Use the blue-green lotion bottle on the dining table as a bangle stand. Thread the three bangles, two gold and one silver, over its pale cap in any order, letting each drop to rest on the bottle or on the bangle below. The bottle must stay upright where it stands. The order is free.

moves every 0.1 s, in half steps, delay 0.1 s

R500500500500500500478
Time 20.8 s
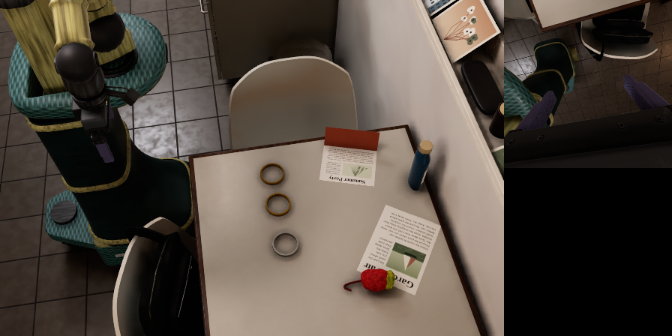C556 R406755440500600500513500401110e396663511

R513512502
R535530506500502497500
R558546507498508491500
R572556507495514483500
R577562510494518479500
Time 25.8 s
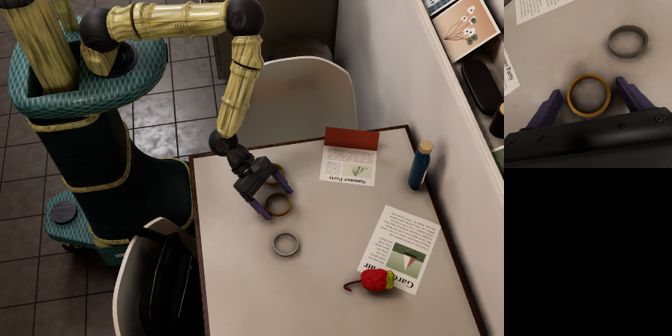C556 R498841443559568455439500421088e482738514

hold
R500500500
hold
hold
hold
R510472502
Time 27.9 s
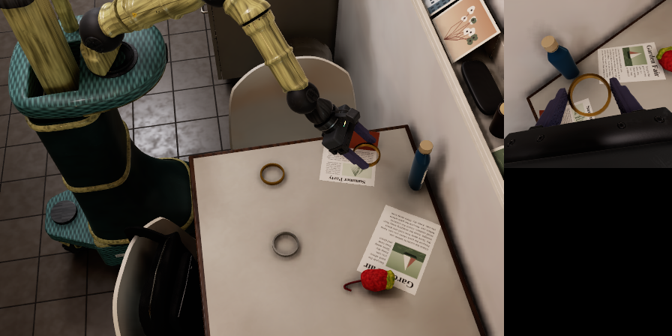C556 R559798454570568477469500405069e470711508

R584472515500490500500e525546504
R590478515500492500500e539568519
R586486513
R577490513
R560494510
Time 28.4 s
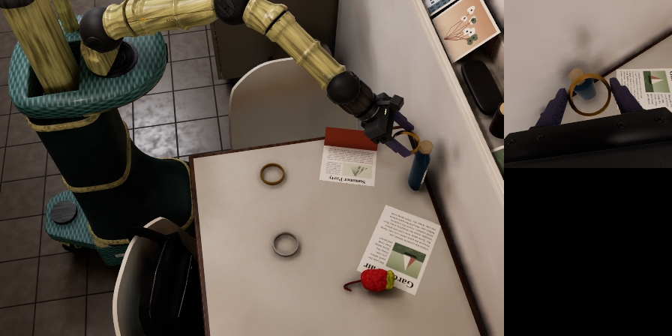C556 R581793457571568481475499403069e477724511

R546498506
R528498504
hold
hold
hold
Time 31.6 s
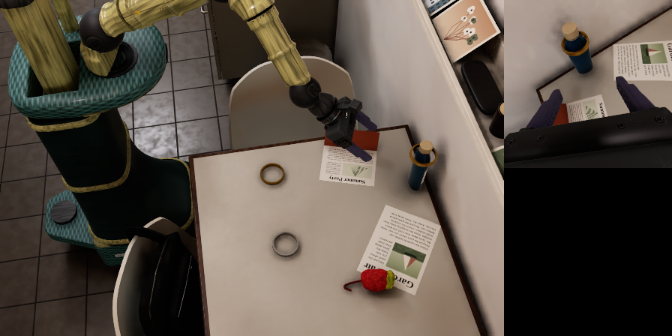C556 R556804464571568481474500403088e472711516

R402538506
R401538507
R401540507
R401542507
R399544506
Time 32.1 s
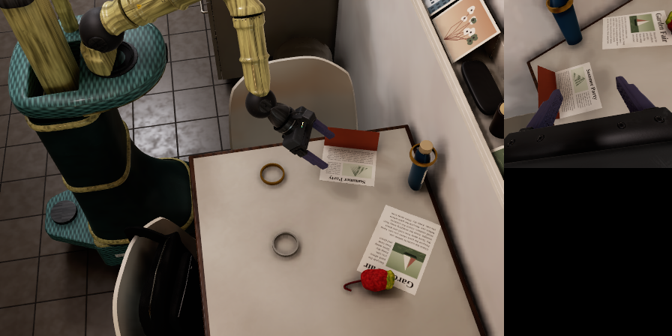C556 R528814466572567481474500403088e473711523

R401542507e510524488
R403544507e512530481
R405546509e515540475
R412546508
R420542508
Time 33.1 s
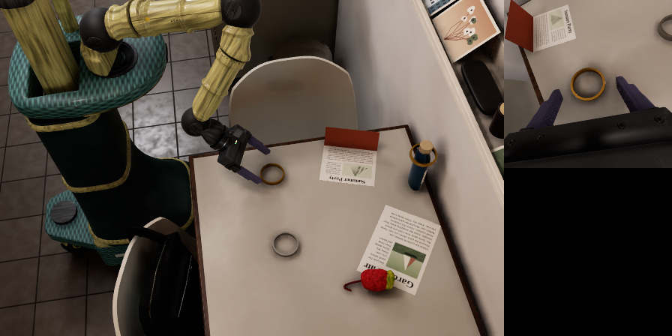C556 R488834470571567481474500403088e480731514

hold
R514512498
R527524497
R530526497
R527522497
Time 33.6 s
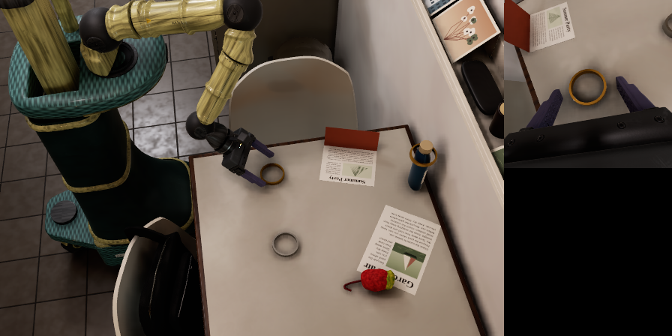C556 R491837469571568481474500403088e481733514

R520516498
R516512499
hold
R499500499
R500498500500500500471
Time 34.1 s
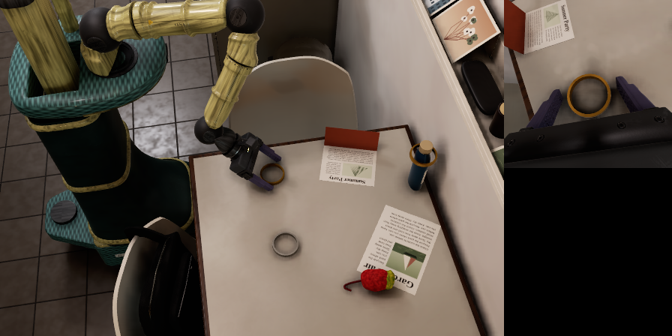C556 R495841469571568481474500403088e482736515

hold
hold
hold
hold
R501500501
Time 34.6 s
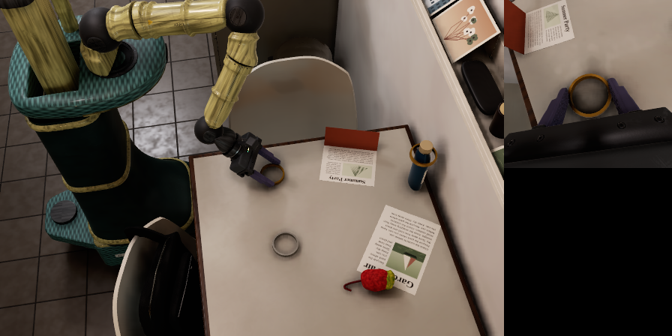C556 R496841469571568481474500403064e482736515

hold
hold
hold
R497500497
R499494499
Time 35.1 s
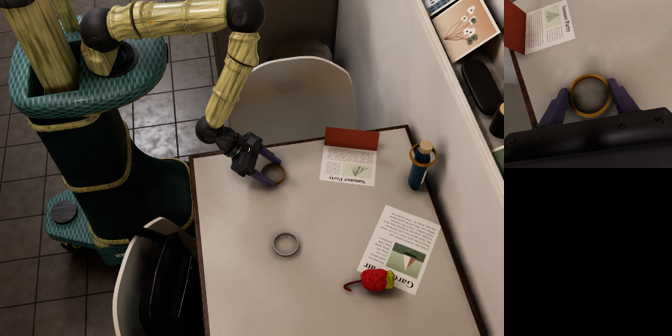C556 R496841469571568481475500403064e482736516

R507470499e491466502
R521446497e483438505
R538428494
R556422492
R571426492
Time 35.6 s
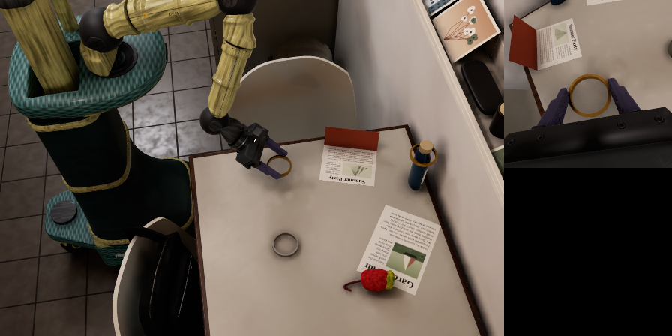C556 R502828468571568481474500403065e479725518

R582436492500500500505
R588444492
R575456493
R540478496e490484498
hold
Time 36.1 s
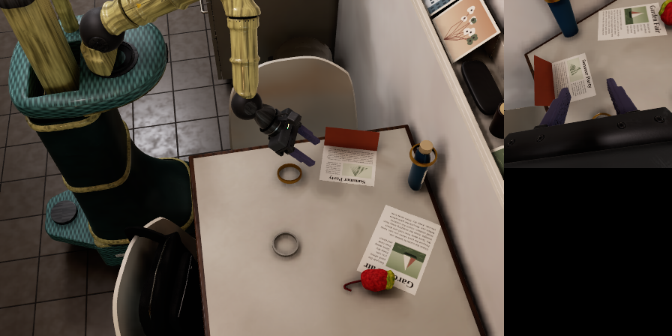C556 R524814466571568481474500403060e473710523

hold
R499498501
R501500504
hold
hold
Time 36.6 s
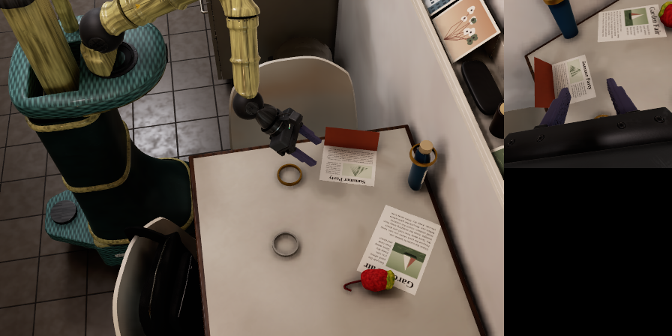C556 R523814466571568481474500403060e472710522

R496500501500500500528
R470508503
R442516508
R422530510
R417546511
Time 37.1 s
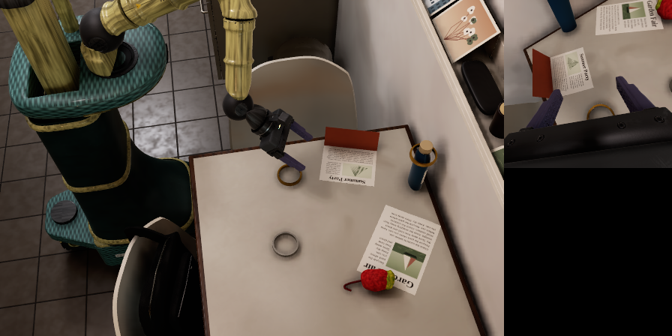C556 R515816467571568481474500403088e473710523

R428558507
R449564504e526562478
R472562502e521560478
R484550501e516550485
R493526501
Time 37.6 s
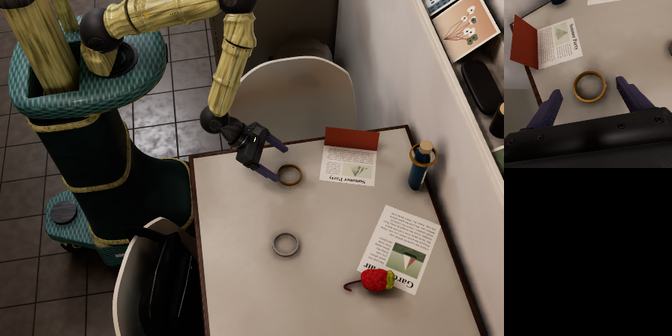C556 R500833469571568481474500403088e479727518

hold
R500500500
hold
R503502500
R514512501
R526522498
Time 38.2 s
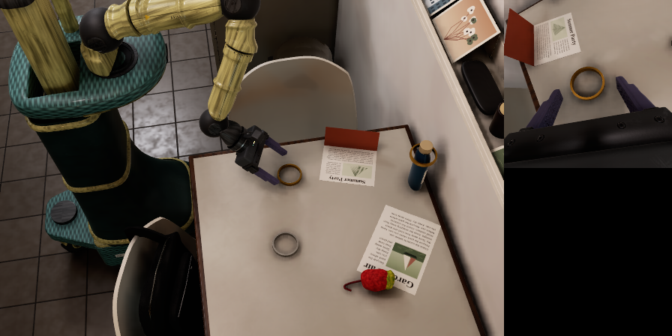C556 R500834469571568481474500403088e480728518

R530524494
R527522494
R519518497
R510510496
R507504499
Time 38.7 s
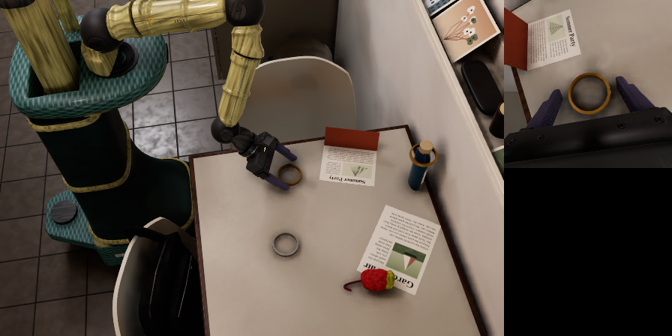C556 R507840468571568481474500403088e481734518

hold
hold
R500500503500500500470
R501500501
R500500500
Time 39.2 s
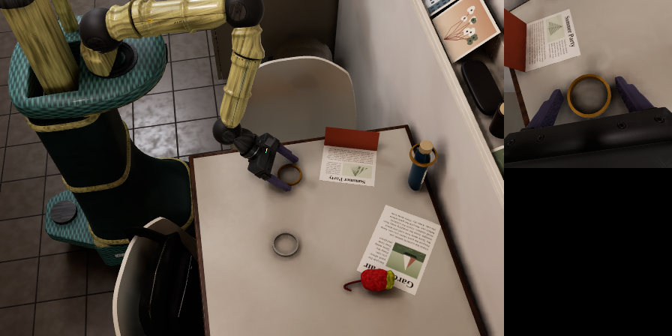C556 R508841468571568481474500403075e482735518

hold
hold
R499498499500500500493
R499498499500500500504
hold
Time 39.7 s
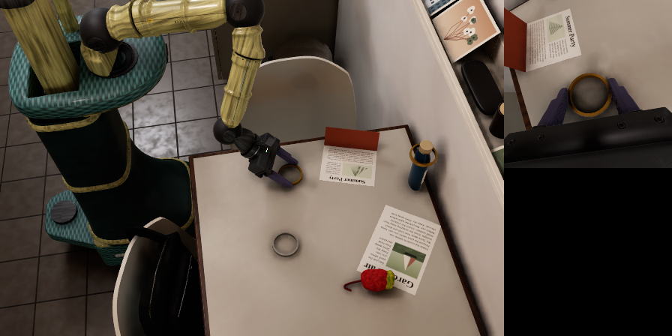C556 R508841468571568481474500403064e482735518

R497498500
hold
hold
hold
hold
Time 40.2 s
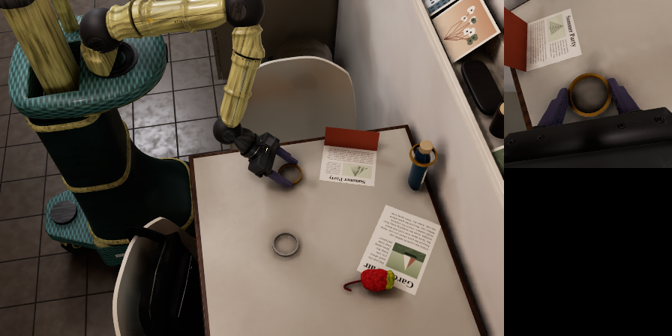C556 R508841468571568481475500403064e482734518

hold
R499500496
hold
hold
R501498501
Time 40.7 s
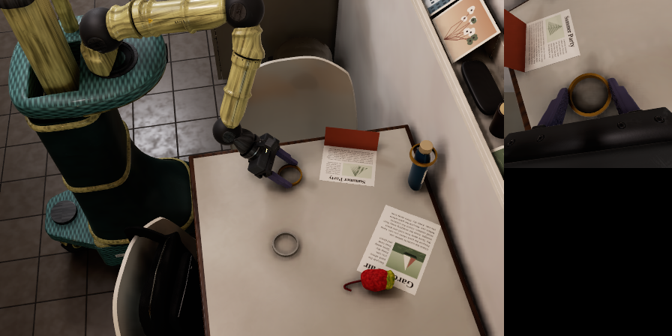C556 R508841467571568481474500403064e482735518

R499498501
hold
R506484500
R518458502
R531434501e480434511
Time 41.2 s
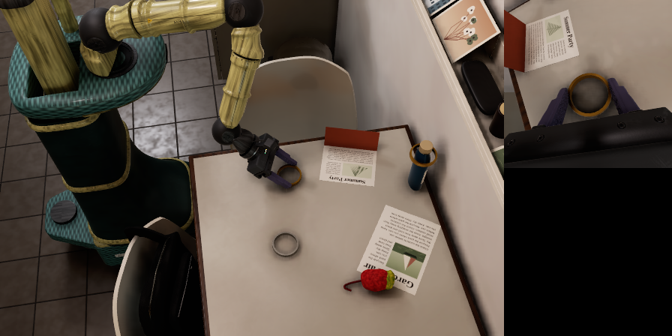C556 R508840467571568481474500403064e481733518

R545422496e474422510
R564420493e473426514
R574426492e475442512
R580434492e479456506
R585440489499500499500e483468499
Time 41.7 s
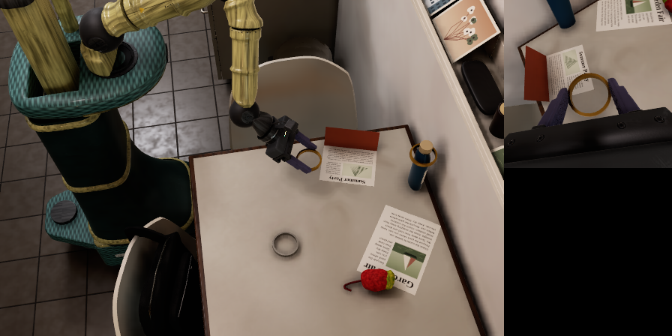C556 R522820466571568481474500403064e475715521

R588446489e486478491
R591448490
R592450491
R591450492
R588456492500500500500
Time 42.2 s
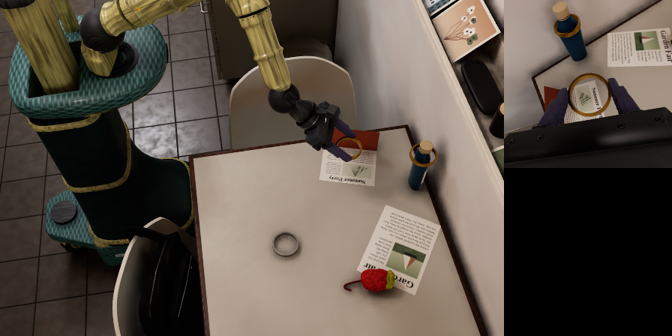C556 R548806464571568481475500403064e471710519

R583464489
R577468486e512530481
R578472488e527550500
R581478493e534566507
R578484493e531576501
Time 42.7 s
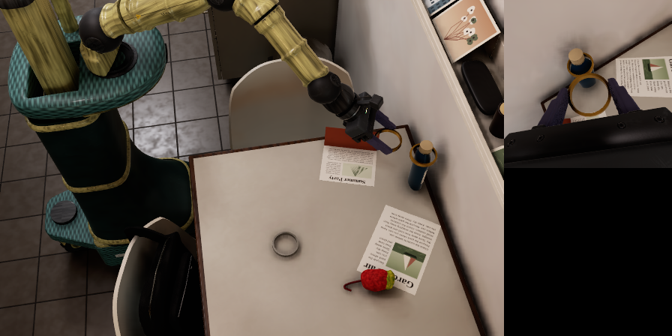C556 R571796461571568481475500403064e474717512

R572488493
R564492496
R550494495
R537496499
hold
